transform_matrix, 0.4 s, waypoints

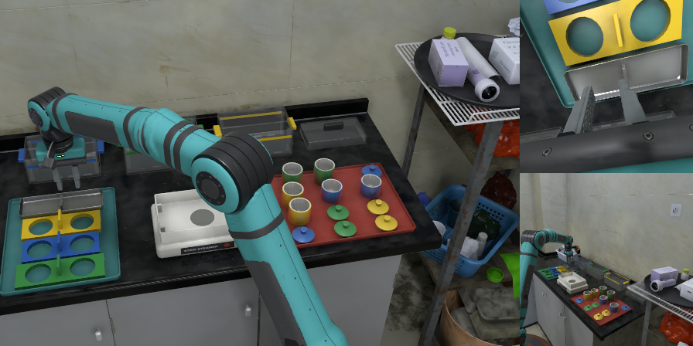R 455 737 826, 0 -1 -100, -38 93 -1, 32. Base. Camera -653 77 1893, 75 12 -65, 18 -98 2
matrix: -0.925 -0.379 -0.003 0.455 -0.379 0.925 -0.007 0.737 0.005 -0.005 -1.000 0.826; gripper: 0.032
base: 0.000 0.000 0.000

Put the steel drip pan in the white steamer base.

matrix: -0.921 -0.390 -0.002 0.454 -0.390 0.921 0.002 0.761 0.001 0.003 -1.000 0.802
